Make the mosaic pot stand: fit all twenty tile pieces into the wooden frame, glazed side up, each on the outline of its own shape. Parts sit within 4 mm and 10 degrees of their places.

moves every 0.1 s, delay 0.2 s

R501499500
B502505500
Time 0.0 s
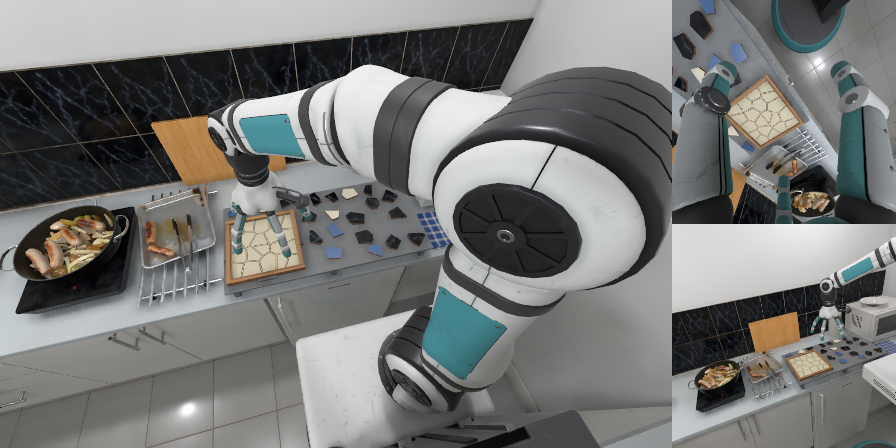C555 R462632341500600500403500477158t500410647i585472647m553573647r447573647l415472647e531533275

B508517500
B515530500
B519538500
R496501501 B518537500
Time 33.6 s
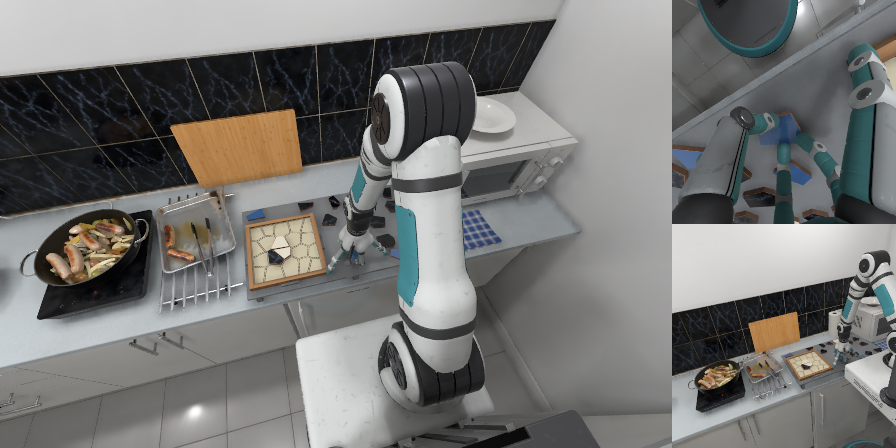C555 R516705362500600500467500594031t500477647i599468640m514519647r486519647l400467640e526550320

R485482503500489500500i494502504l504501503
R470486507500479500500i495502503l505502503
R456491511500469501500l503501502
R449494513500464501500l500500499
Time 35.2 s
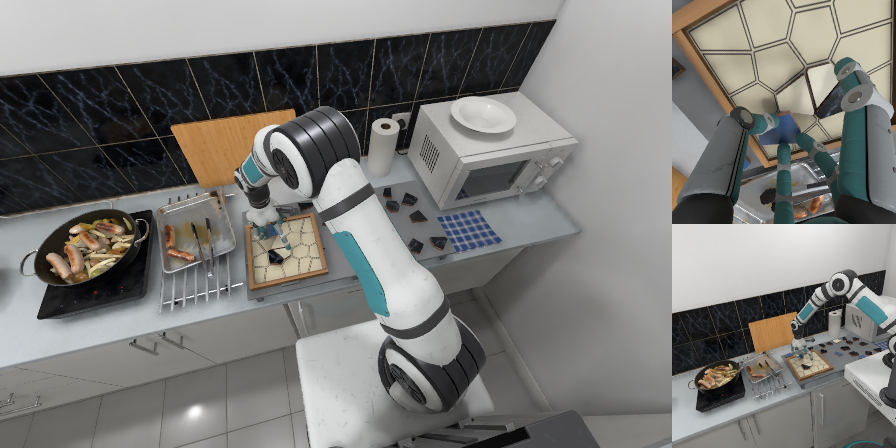C555 R440697381500600499417500444031t500477647i589471645m514520647r486519647l411471645e492569322

R483506503501488501500
R493503501501495501500
R499500500
hold
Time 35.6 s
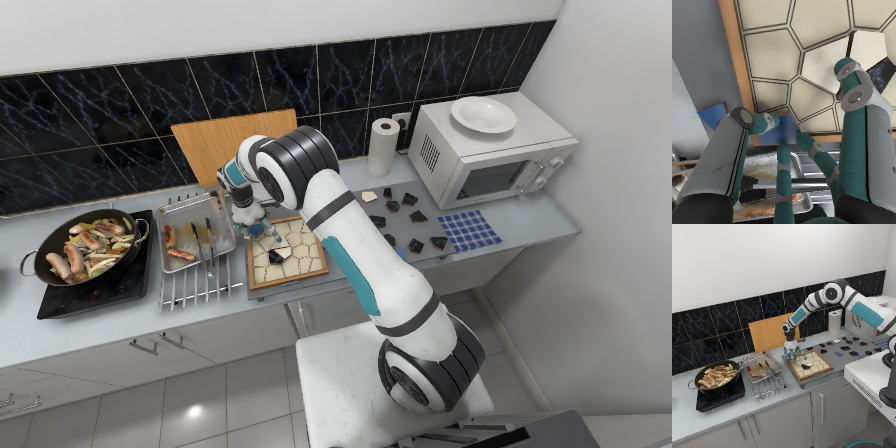C555 R431700383500600500432500427031t500477647i589471645m514520647r486519647l411471645e487575324

hold
hold
R501501499
R501504499500501500500
R501505499
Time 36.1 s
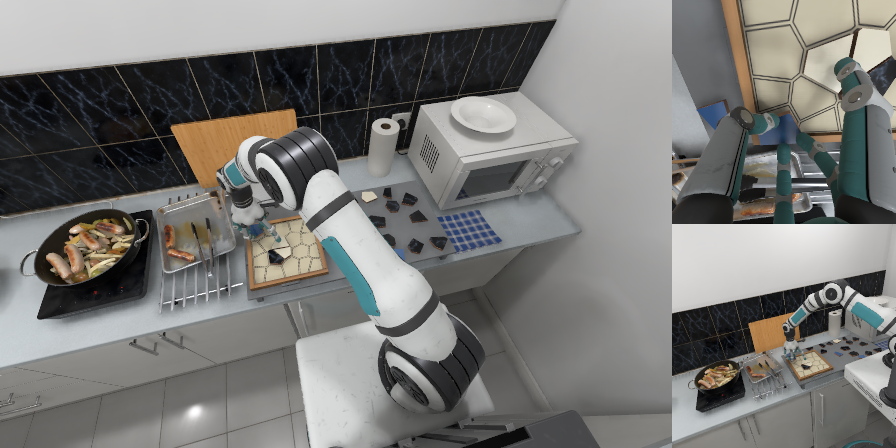C555 R431700383500600500431500427031t500477647i589471645m514520647r486519647l411471645e487576324

R502504499500501500500
R502504499
R502504499
R501502500
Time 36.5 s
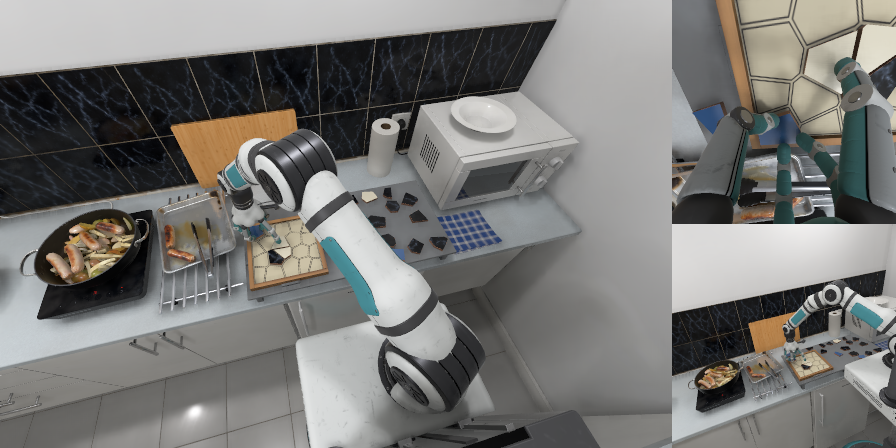C555 R431703383500600500430500428031t500477647i589471645m514520647r486519647l411471645e486577324

hold
hold
hold
Rt500508496i501500500m496494497r504495497l499500500
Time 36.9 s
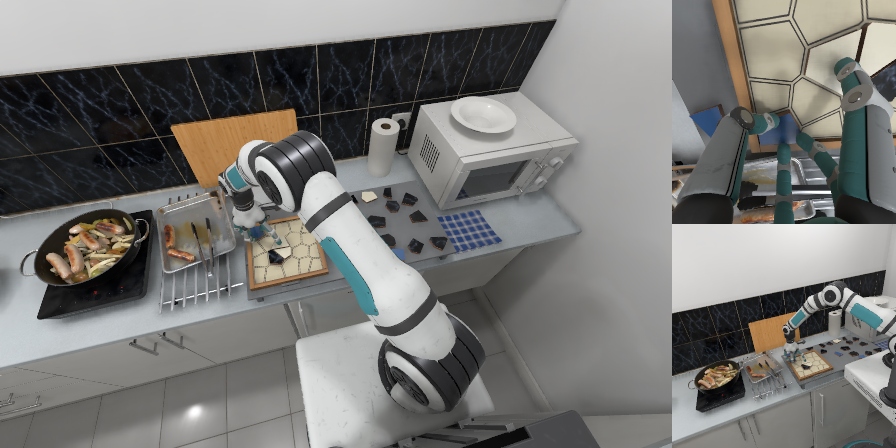C555 R431704383500600500430500428031t500477647i589471645m514520647r486519647l411471645e486578325

R501498499t500500498i509497495m500500498r500501498l491497495
R501497499t500490500i517494490m506508500r494508500l484495491
R501495499t500485500i517494489m509512500r491512500
R502492499t500486501i512496491l488496491
R503489499500501500500t500493500i509497492l493498494
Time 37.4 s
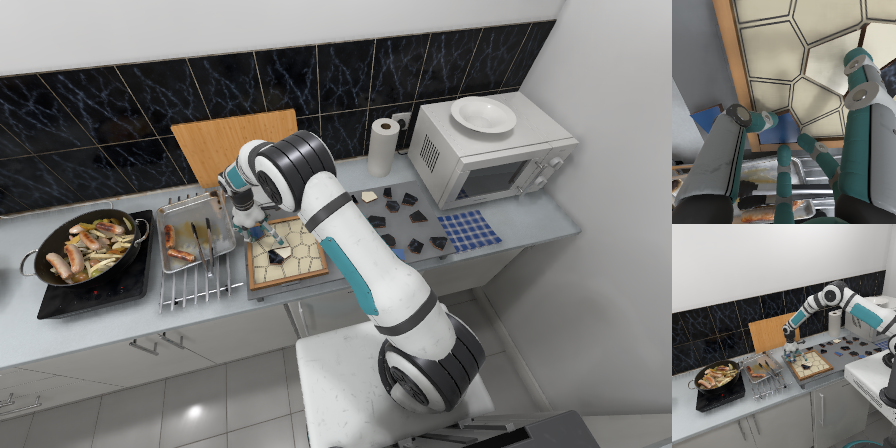C555 R431703383500600500430500428047t500468646i604466637m518526646r482525646l396466637e486577325

R506488502500505500500l494498495
R512489505500511500500l495498496
R523491511500521500500l497499497
R532492516500530500500
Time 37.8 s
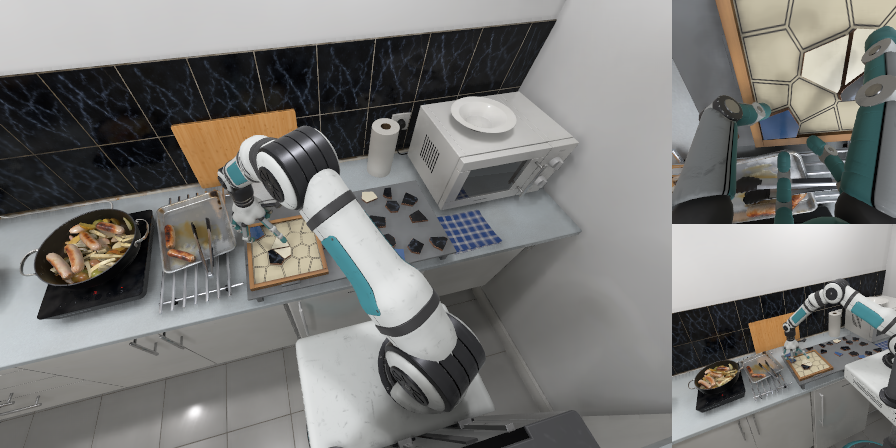C555 R434699385500600500425500434061t500461646i612463629m523531647r477531646l388464630e488574324

R538495518500535500500l498500498
R539497519500537500500l497499497
R540498519500538500500
R539498519500538500500
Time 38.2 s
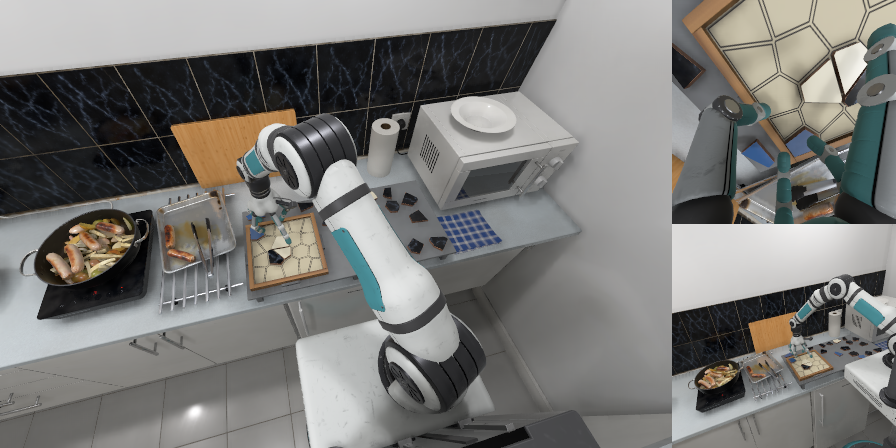C555 R448697392500600500402500478062t500461646i612463629m523532647r477531646l389464631e495571327

R539498519500537500500
R539498519500537500500
R539498519500538500500
R539499519500538499500
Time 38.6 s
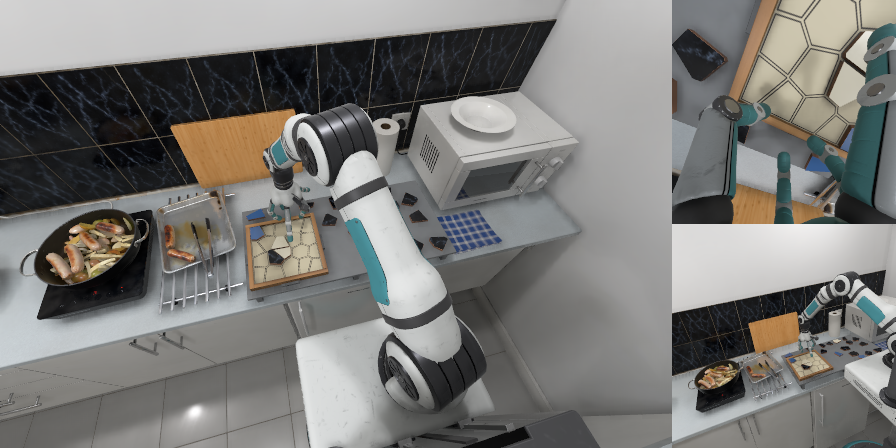C555 R464697401499600500406499534062t500461646i612463629m523532647r477531646l388464630e503570331

R540499519500537499500
R539499519500537500500
R539499519500537500500
R539499519500537500500
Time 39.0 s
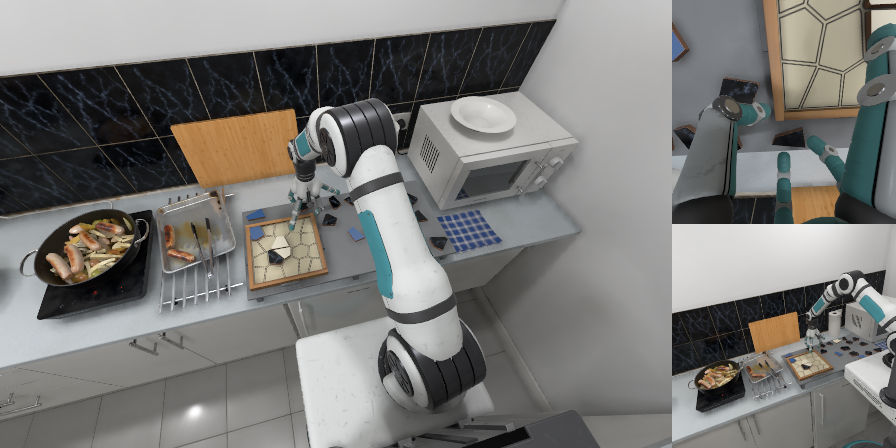C555 R481697409500600500438500579062t500461646i612463629m523532647r477531646l388464630e511570335

R540499519500538500500
R539500519500538499500
R539502519500537499500
R538504518501536500500
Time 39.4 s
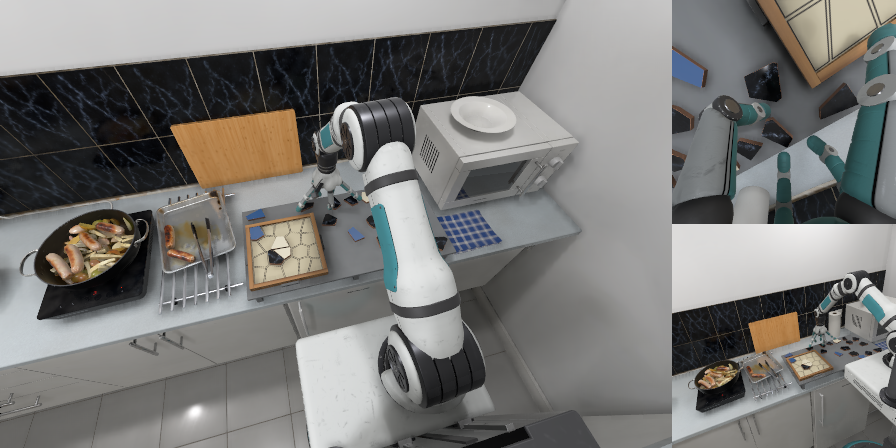C555 R497697417500600499490501600062t500461646i613463629m523532647r477531646l388464630e519572339

R536506516501534500500
R531507514500529500500
R522507510500520500500
R513506506500512500500
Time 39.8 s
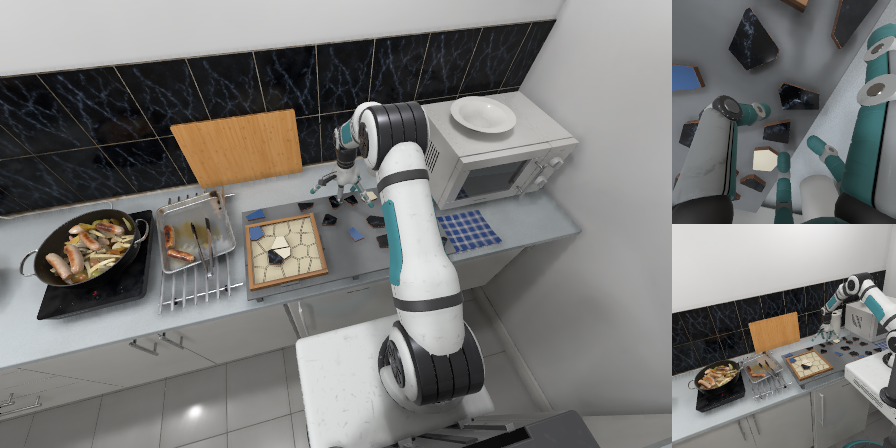C555 R512700425500600500539501592062t500461646i613463629m523532647r477531646l388464630e526577344

R506503502501506499500
hold
R500499499500500500500
hold
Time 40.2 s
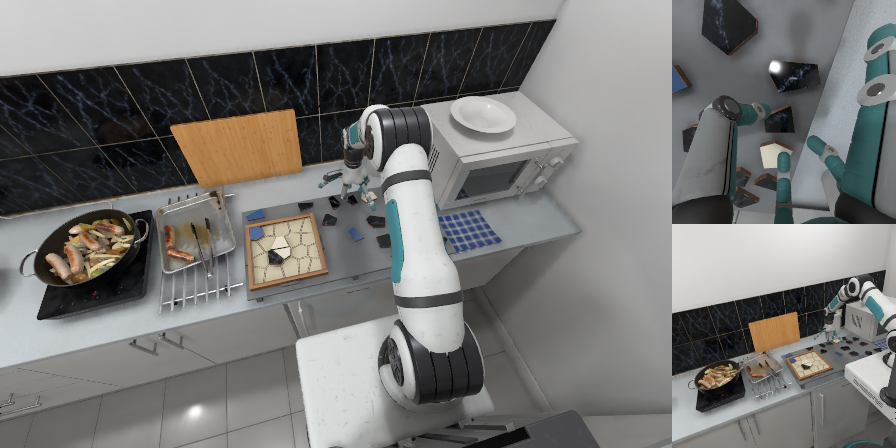C555 R515702426500600500550500587062t500461646i613463629m523532647r477531646l388464630e527578345

hold
R502505499t500501500m499498500r501499500l499500499
R502510499t500505500m497496500r503496500
R502512499t500508500m495493500r505494500
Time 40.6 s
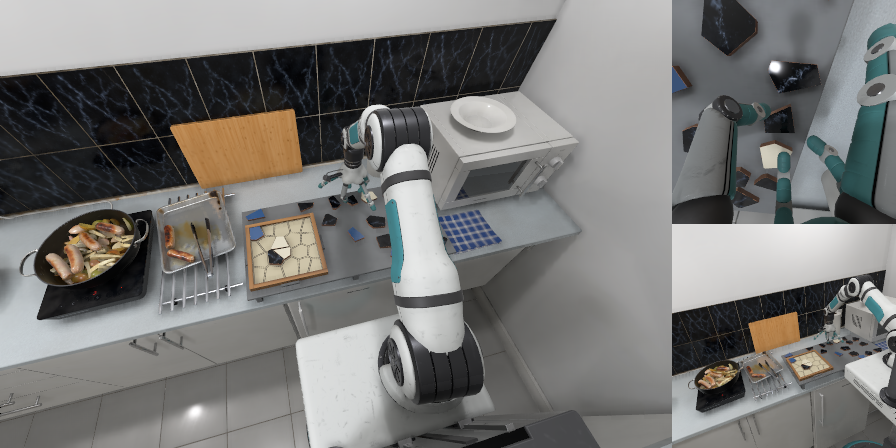C555 R515703427500600500550500587061t500462646i613463629m523531647r477531646l388464630e527579345

R502511500t500510500m494492500r506492500
R501508499t500510500m493491500r506491500
R501504499t500511500m493490500r507491500
Rt500511500m493490500r507490500
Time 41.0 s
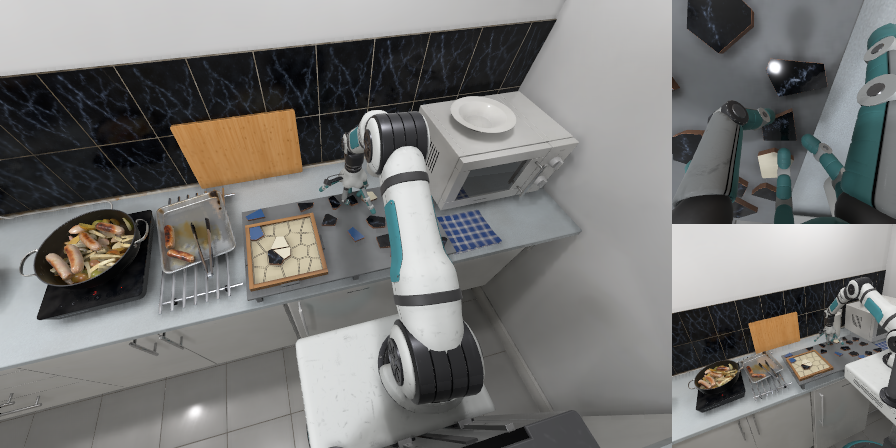C555 R516708427500600499550501587040t500473646i613463629m516523647r483523647l389464631e527582347

Rt500500499i500500501m499499499r500500499
Rt500501497i498501502m499498497r501499497l500500499
Rt500507497i495502505m495494496r505494497l502501502
Rt500509498i494502505m494493497r505493498l504501504
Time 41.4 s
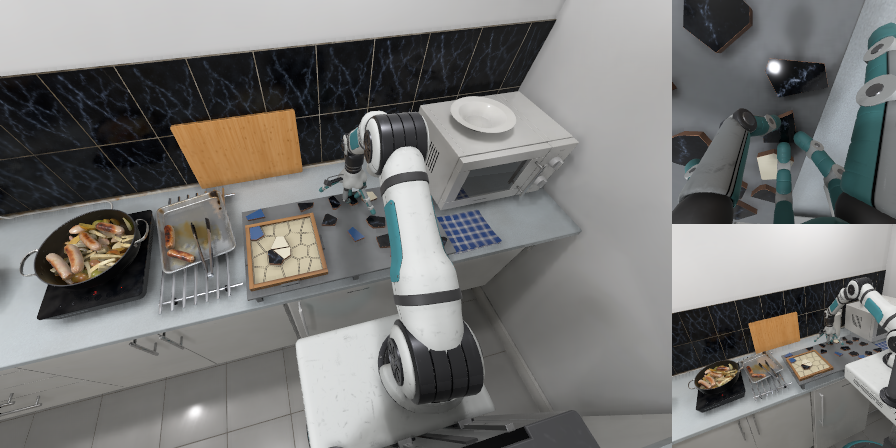C555 R516708427500600500550500587028t500479645i612463629m513517646r487518646l390464632e527583347

Ri494502505l505501504
Rt500508497i494502505m494493497r505493497l506502504
R501498499i494502505l505502504
R501495499i494502504l505502503
